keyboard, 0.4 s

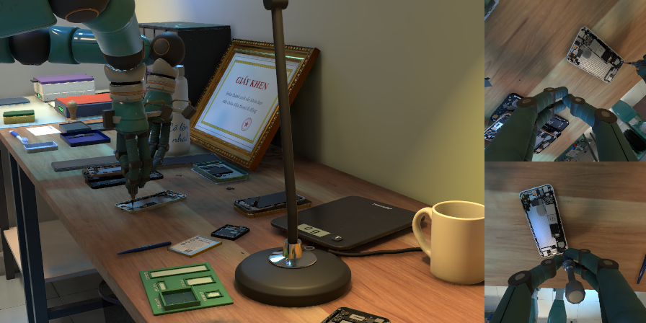R -207 327 1171, 0 100 0, 54 0 -84, 4, tips 0 -10 145, 12 9 146, -12 12 145. L -202 335 1324, -20 95 -24, -33 -29 -90, 0, tips 0 4 144, 12 -4 146, -12 -5 146. Base. Camera 391, -1 25 97, 100 2 0

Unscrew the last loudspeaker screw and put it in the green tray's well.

R> f3 x4
